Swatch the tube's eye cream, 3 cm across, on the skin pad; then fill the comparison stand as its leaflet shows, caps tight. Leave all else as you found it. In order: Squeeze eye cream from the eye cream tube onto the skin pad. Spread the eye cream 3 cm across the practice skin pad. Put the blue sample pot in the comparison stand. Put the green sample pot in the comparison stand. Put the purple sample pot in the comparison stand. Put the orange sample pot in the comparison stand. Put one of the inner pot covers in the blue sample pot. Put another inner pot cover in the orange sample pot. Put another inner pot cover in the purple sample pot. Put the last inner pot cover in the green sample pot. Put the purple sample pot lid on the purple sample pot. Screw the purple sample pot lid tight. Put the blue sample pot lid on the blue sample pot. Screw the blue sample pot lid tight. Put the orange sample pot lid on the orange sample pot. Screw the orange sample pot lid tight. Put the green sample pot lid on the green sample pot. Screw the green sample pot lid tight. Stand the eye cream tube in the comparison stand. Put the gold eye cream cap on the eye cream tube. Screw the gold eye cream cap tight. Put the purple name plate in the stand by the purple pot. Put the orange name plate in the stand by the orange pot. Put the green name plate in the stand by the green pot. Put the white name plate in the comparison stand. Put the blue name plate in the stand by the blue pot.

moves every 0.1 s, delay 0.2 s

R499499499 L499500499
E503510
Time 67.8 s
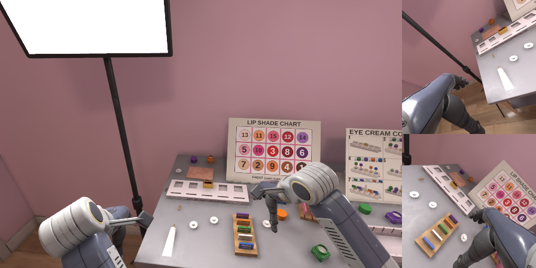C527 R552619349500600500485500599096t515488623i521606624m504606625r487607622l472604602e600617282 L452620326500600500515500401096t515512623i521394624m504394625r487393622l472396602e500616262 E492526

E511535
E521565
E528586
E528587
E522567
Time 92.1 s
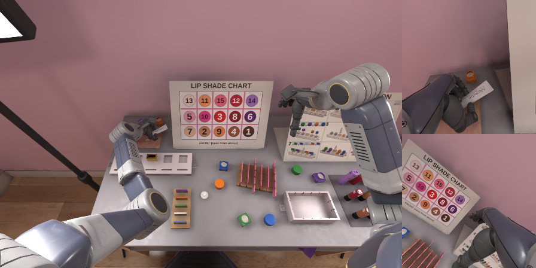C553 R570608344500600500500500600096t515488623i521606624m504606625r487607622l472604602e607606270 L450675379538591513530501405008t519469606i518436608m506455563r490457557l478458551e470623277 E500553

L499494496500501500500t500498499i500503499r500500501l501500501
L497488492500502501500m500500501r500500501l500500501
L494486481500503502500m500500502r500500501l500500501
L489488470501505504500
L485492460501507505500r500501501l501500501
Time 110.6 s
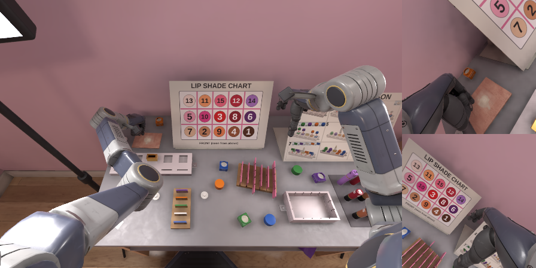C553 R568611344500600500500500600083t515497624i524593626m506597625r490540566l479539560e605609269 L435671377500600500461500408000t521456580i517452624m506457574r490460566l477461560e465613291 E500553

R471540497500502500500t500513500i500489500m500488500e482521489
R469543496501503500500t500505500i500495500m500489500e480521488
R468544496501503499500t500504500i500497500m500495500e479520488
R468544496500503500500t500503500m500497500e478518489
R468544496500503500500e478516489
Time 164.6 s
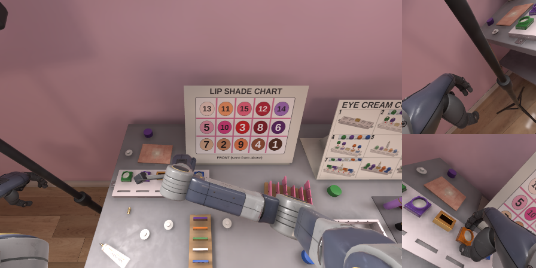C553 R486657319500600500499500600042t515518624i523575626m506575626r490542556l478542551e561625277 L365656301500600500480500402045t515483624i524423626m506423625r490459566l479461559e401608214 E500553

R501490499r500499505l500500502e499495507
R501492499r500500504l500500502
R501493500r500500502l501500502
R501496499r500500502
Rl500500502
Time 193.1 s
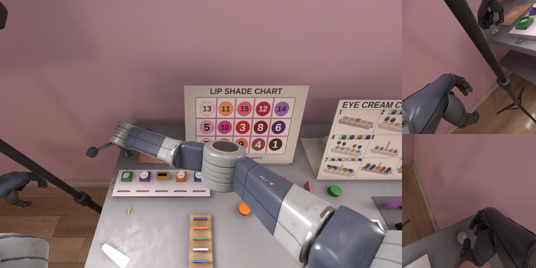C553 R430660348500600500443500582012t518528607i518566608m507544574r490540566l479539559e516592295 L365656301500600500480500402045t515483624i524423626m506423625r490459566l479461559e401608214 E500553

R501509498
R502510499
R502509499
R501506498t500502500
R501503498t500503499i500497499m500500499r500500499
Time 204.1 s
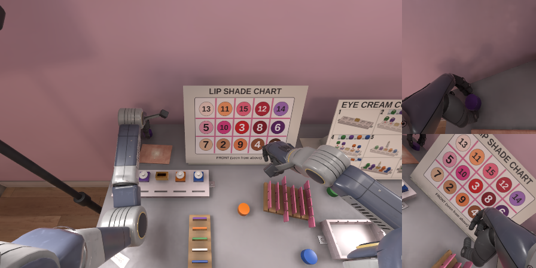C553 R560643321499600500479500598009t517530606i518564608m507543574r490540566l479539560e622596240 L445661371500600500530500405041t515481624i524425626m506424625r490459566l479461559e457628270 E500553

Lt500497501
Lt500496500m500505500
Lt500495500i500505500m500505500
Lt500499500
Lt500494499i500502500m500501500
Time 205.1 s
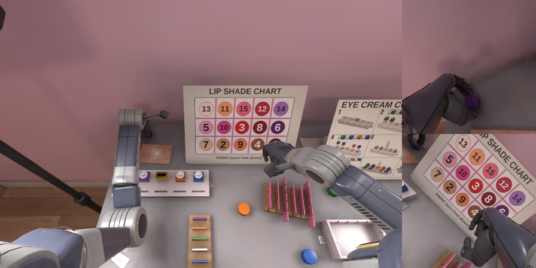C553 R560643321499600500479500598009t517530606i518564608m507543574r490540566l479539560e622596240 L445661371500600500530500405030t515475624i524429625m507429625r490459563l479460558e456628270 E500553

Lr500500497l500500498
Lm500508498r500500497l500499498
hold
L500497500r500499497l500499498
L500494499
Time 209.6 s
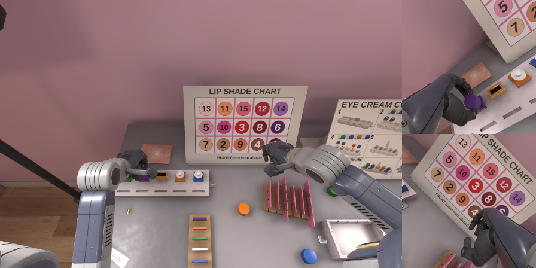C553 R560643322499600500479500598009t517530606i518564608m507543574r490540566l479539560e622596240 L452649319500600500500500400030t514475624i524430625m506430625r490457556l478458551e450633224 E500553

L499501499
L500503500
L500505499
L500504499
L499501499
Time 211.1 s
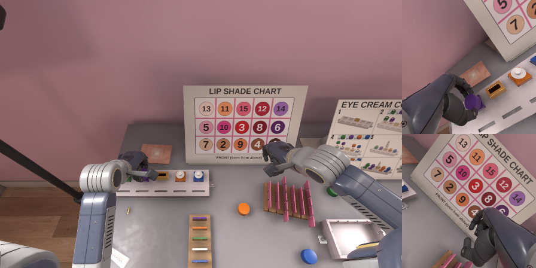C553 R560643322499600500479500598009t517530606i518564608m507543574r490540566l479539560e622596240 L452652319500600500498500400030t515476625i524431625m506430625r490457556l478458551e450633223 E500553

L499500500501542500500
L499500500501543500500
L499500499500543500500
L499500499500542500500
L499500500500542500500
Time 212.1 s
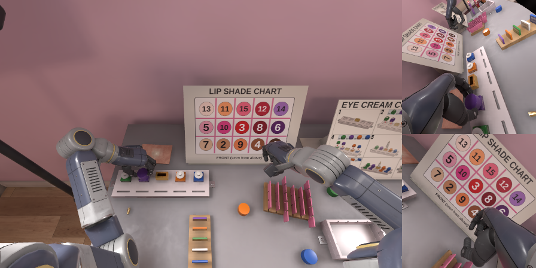C553 R560643321499600500479500598009t517530606i518564608m507543574r490540566l479539560e622596240 L452652319500600500404500472032t516477625i523430625m506430625r490457556l478458551e453634253 E500553

L499500499499464500500t500505500i500495500m500495500r500501502l500501501
L500499498500451500500t500504500i500497500m500498500r500503503l501503503
L500499498500447500500t500502500m500499500r500502506l500501504
L500499499500447500500t500498499i500502500m500502500r500501504l500501503
L500500500501448501500l500499504
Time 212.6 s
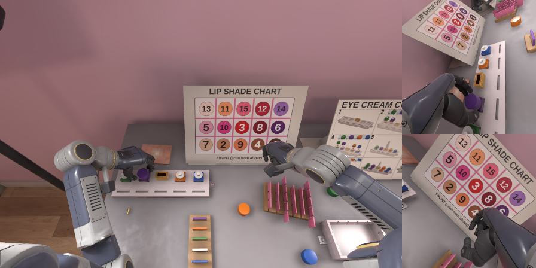C553 R560643321499600500479500598009t517530606i518564608m507543574r490540566l479539560e622596240 L452652319500600499436499423043t516482625i524424625m506425625r490459558l478460553e453635234 E500553

L500499500502458501500t499494500i500504501m500504501r500500505l501501505e496495475
L500498500502478500500t499496500i500504500m500504500
L499499500501493500500i500505500m500504500
L500500499t500499500i500505500m500505500
L500500499500501500500t501495499i500502499m500502499
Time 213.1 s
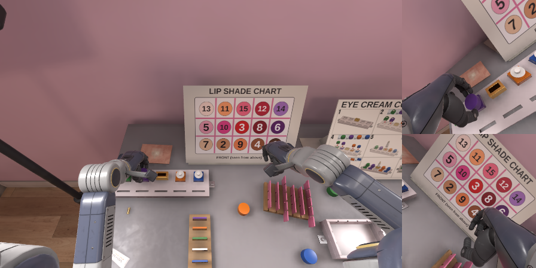C553 R560643322499600500479500598009t517530606i518564608m507543574r490540566l479539560e622596241 L452652319500600500500500400034t515478624i524429626m506429625r490460565l479461559e451633223 E500553

Lt501489498i500504499m500503499r500500497l500500498
Lt501485497i499505499m500505498l501500497
Li499506499r500500497
L499500499t501486497i499508498m500507498r500500497l501499497
L499500499500508500500r500500497
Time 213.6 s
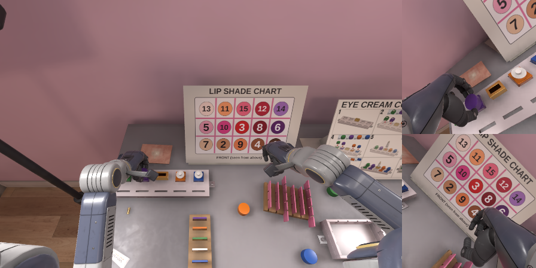C553 R560643322499600500479500598009t517530606i518564608m507543574r490540566l479539560e622596240 L452652319500600500499500400031t515476624i524430625m506430625r490460563l479461557e451633223 E500553

L499501499500525500500l500500498
L499501499500538500500r500500497l500500498
L499501499500542500500
L499501499500542500500i499507499r500499497l500499498
L499501499500542500500
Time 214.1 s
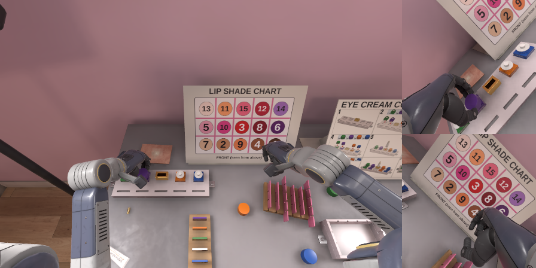C553 R560643322499600500479500598009t517530606i518564608m507543574r490540566l479539560e622596241 L452652319500600500459500409030t515476624i524431625m506431625r490460559l479460554e453634231 E500553

L499501499500542500500
L499501499500542500500r500499499l500499499
L499500499499534500500t500492498i499504499m500504499
L499500499499516500500t500499500i500501500m500501500r500500501l500500501
L499500499500502500500t500501500i500499500m500499500r500501501l500501501
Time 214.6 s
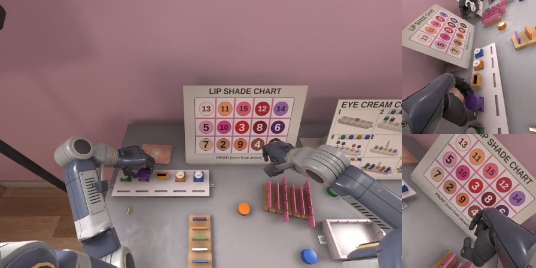C553 R560643322499600500479500598009t517530606i518564608m507543574r490540566l479539560e622596240 L452652319500600500406500465030t515476624i524430625m506431625r490459557l478459552e452634253 E500553

L499500499500496500500t500503500i500497500m500497500
L500500499500485501500t500504500i500496500m500496500
L500500499500466501500t500504500i500496500m500496500
L500500499500452500500i500497500m500497500r500500502l500500502
L500499498501447500500m500498500r500500504l500500503
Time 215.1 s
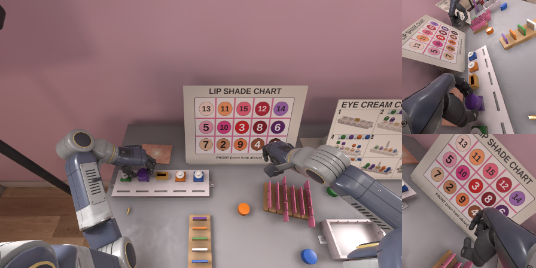C553 R560643321499600500479500598009t517530606i518564608m507543574r490540566l479539560e622596240 L452652319500600500410499456038t515480624i524427626m506427625r491460558l478460553e453635246 E500553

L500499499501447500500t500498500i500502500m500501500r500501504l500500503
L499499500501448500500t500498500m500502500r500502503l500500503
L500499500501457500500t500495500i500506500m500505500r499500505l501501504e500495475
L501498500502476500500t500495500i500506500m500505500
L500499500501491500500i500506500m500505500
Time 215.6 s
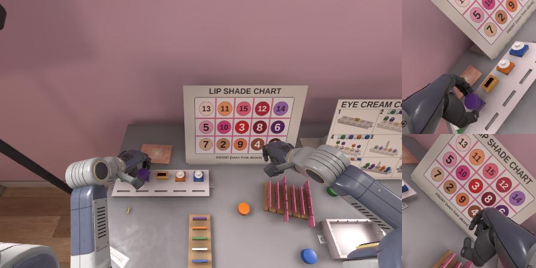C553 R560643322499600500479500598009t517530606i518564608m507543574r490540566l479539560e622596241 L452652319500600499492499400037t515479624i524427626m506427625r490461563l478460557e452633224 E500553

L500500499500499500500t500499500i500501500m500501500r500499501
Lt500494499i499503499m500502499r500499499l500500499
L499500499500501501500t501488497i499505498m500504498r500500497l500500497
Lt501485497i499507498m500506498r500500497l501500497
Lr500500497
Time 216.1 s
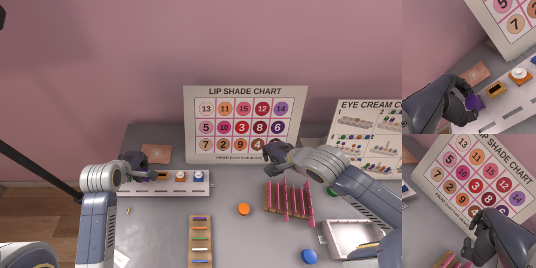C553 R560643322499600500479500598009t517530606i518564608m507543574r490540566l479539560e622596240 L452652319500600500500500400032t515477624i524431626m506430625r490460566l479461559e452633223 E500553

Li499508498m500507498r500500497l501499498
L500499499500507499500l500500498
L499500499500523499500r500500497l500500498
L499501499500537500500t501486497r500500497l500500498
L499501499500542500500
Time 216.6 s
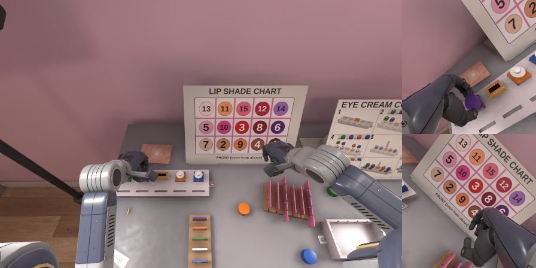C553 R560643322499600500479500598009t517530606i518564608m507543574r490540566l479539560e622596240 L452652319500600500490500400030t515476624i524431625m506431625r490460561l479460555e453633225 E500553

L499500499500542500500r500499497l500499498
L499500499500542500500
L499500499500542500500
L499500500500542500500r500499499l500499499
L499500500500535500500t500492498i499505499m500504499
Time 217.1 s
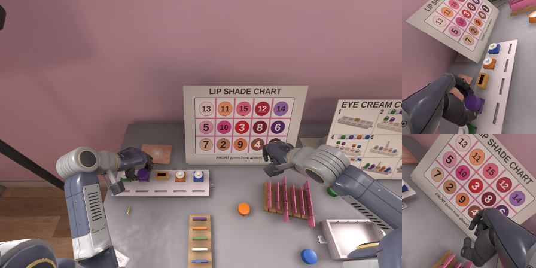C553 R560643322499600500479500598009t517530606i518564608m507543574r490540566l479539560e622596240 L452652319500600500422500437030t515476624i524431625m506431625r490459557l478459552e452635244 E500553

L499500499500518500500t500499500i500501500m500501500r500500501l500500501
L499500499500503500500t500501500i500499500m500499500r500501501l500501501
L499500499500496500500t500502500i500497500m500497500
L499500499500486500500t500503500i500496500m500496500
L500500499500468500500t500504500i500496500m500496500
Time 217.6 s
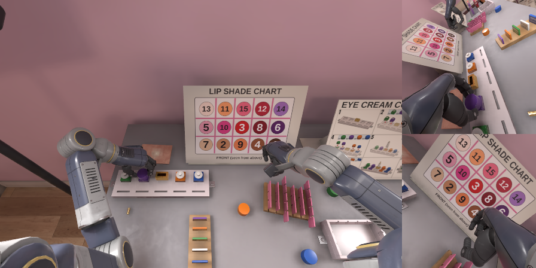C553 R560643321499600500479500598009t517530606i518564608m507543574r490540566l479539560e622596240 L451652319500600500404500471033t516478624i524430625m506430625r490459558l478459552e450634252 E500553

L500499499500453500500m500497500r500500501l501500501
L500499498500447500500i500498500m500498500r500500503l500500503
L500499498501447500500t500498500i500501500m500501500r500501504
L500499499501448500500l500500503
L500499500501455500500t499494500i500505500m500505500r500500506l501501505e502495473
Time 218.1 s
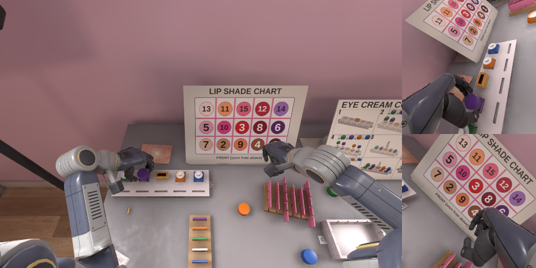C553 R560643322499600500479500598009t517530606i518564608m507543574r490540566l479539560e622596240 L451653319500600499449499414042t515482624i524425625m506425625r490460560l478460554e453634230 E500553

L500499500502474501500i500505500m500505500
L500499500501491501500t500495500i500505500m500505500r500499503l501501503
Lt500499500i499500500m500501500
L499500499500501500500t501494498i499502499m500502499r500500499l500500499
Lt501488497i499504499m500504498r500500497l500500497
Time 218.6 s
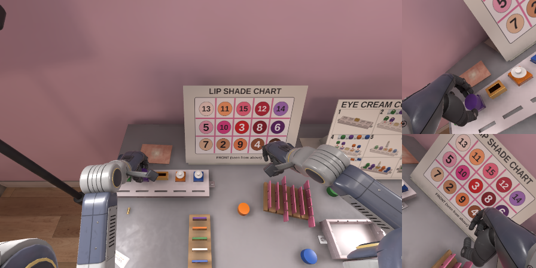C553 R560643322499600500479500598009t517530606i518564608m507543574r490540566l479539560e622596241 L452652319500600500500500400033t515478625i524430626m506430625r490460566l479461560e453633223 E500553

Lt501485497i500507499m500506498
Lt501487497r500500497l501500497
Lt501487497i499508498m500507498r500500497l501499498
Ll501499498
L500500499500505500500r500500497l500500498
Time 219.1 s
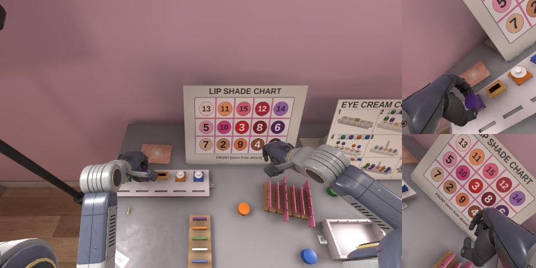C553 R560643322499600500479500598009t517530606i518564608m507543574r490540566l479539560e622596240 L452652319500600500499500400031t515475624i524430626m507429625r490460563l479461556e453633223 E500553

L500500499500521500500r500500497l500500498
L499500499500536500500
L499500500500542499500r500499498l500499498
L499500500500542499500
L499500499500542500500
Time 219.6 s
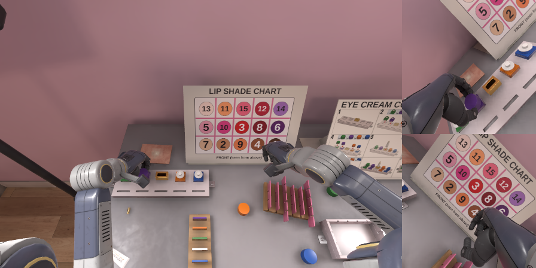C553 R560643322499600500479500598009t517530606i518564608m507543574r490540566l479539560e622596241 L452653319499600500462500407030t515476624i523430625m507430625r491460559l479460553e454634231 E500553

L499500499500542500500t500486497i500506499r499499498l500499498
L499500499500542500500
L499500499500537500500t500491498i500504499m500504499r500499499l500500499
L499500499500520500500t500498500i499501500m500501500r501500501l500501501
L500500499500504500500t500501500i499499500m500499500
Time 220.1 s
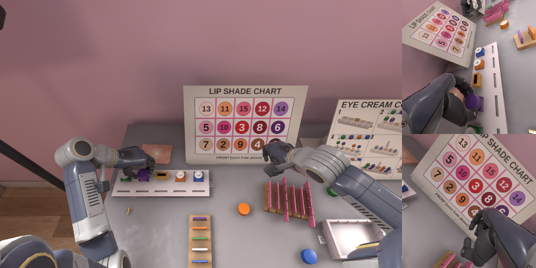C553 R560643322499600500479500598009t517530606i518564608m507543574r490540566l479539560e622596240 L452653319500600500407500462030t515476624i524430625m507430625r490459556l478458551e449634251 E500553

L500500499500496500500t500503500i499498500m500498500r500501501
L499500499500488500500t500503500i500497500m500496500
L500500499500470500500t500503500i500496500
L500499499500454500500t500503500i500498500m500497500r500500501l501500501
L500499498500448500500i500498500r500500504l501501504
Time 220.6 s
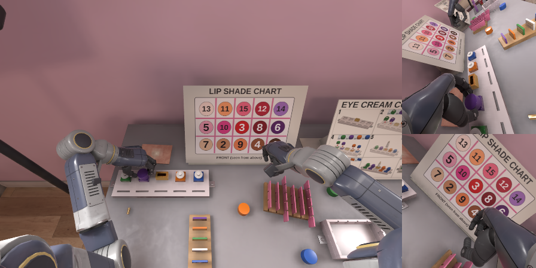C553 R560643321499600500479500598009t517530606i518564608m507543574r490540566l479539560e622596240 L452653319500600500409500458037t515479624i523427625m507427625r491459558l478459552e451635246 E500553

L500499499500447500500t500499500i500502500m500501500r500501504l500501503
L500499499501448501500r500502503
L500499500501453501500t500495500i500504500m500505500r499500505l500501505e503494470
L500499500501471500500t500495500i500504500m500505500
L499499500501489500500i500505500m500505500
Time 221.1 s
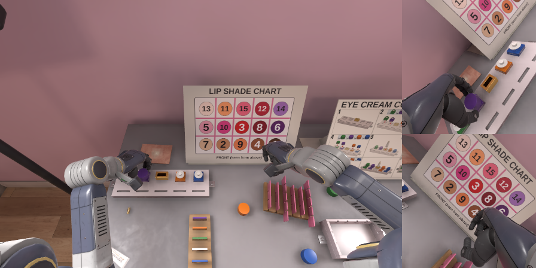C553 R560643322499600500479500598009t517530606i518564608m507543574r490540566l479539560e622596241 L452653319500600499482499402038t515480624i523427625m507426625r491461562l478460555e454633224 E500553

L500499500501499500500t500501500i500502500m499500500
Lt500495499m500502499l500500499
L499500499500501500500t501488497i500503499m500504498r500500497l501500497
Lt501484497i499505499m500506498
Lt501487497i499506498r500500497l501499497
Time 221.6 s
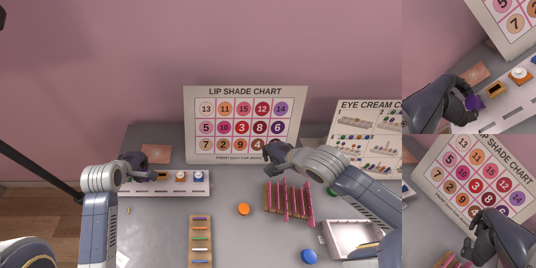C553 R560643322499600500479500598009t517530606i518564608m507543574r490540566l479539560e622596240 L452653319500600500499500400033t515477624i524430626m506430625r490460566l478461559e454633223 E500553

Lt501487497i499507498m499508498r500500497l501499497
L500500499500504500500
L499500499500520500500r500500497l500500498
L499500499500535500500m500507498r500499497l500500498
L499500499500541500500
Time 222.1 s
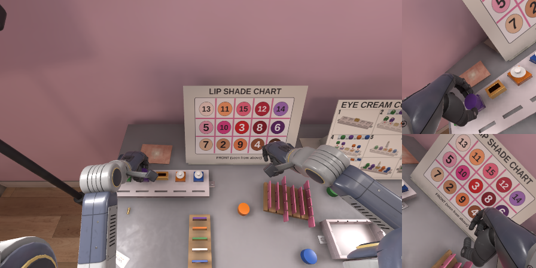C553 R560643322499600500479500598009t517530606i518564608m507543574r490540566l479539560e622596240 L452653319500600500492500400030t516476624i523430625m506430625r490460561l479460555e454633224 E500553

L499500499500542500500t499487497r500499497l500499498
L499500499500542500500
L499500500500542500500
L499500500500542500500r500499499l500499499
L499500499500538500500t500490498i500505499m500504499
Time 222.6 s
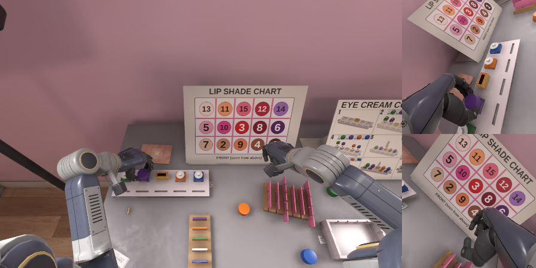C553 R560643322499600500479500598009t517530606i518564608m507543574r490540566l479539560e622596240 L452653319499600500425500434030t516476624i523430625m506431625r490459557l478459552e451635242 E500553

L499500499500522500500t500497500i500501500m500501500
L499500499499505500500t500501500i500499500m500499500r500501500l500501501
L499500499499497500500t500502500i500498500m500498500
L500500499500490500500t500503500i500497500m500497500
L500500499500472500500t500504500i500496500m500496500
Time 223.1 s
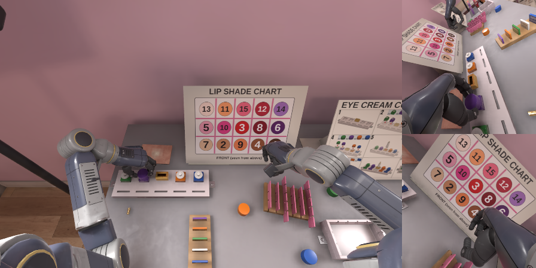C553 R560643321499600500479500598009t517530606i518564608m507543574r490540566l479539560e622596240 L451653319500600500404500471033t516477624i524429625m506429625r490459557l478459552e448634251 E500553

L500500499500455500500t500503500i500498500m500497500
L500499498500448500500i500499500m500498500r500501502l501500502
L500499498501447500500t499499500i500502500m500501500r500501506l501500503
L500499499501448501500l501501503
L500499500501452501500t499496500i500503500m500504500r500500507l500501506e505495470
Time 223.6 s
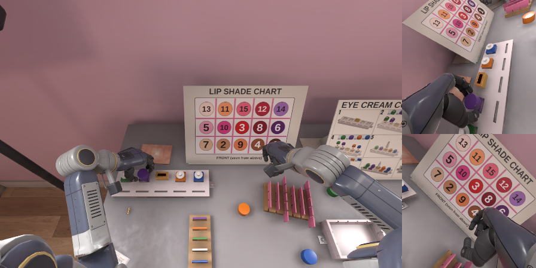C553 R560643322499600500479500598009t517530606i518564608m507543574r490540566l479539560e622596240 L452653319500600499445499416040t516481624i524426625m506425625r490460558l478460553e454634231 E500553

L500499501501469500500t499495500i500504500m500505500l500501505
L500499500501488500500i500504500
Lt500501500i500504500m500505500
L499500499500501500500t501497499i499500500m500501499
L499500499t501491498i499502499m500503498r500499498l500500498
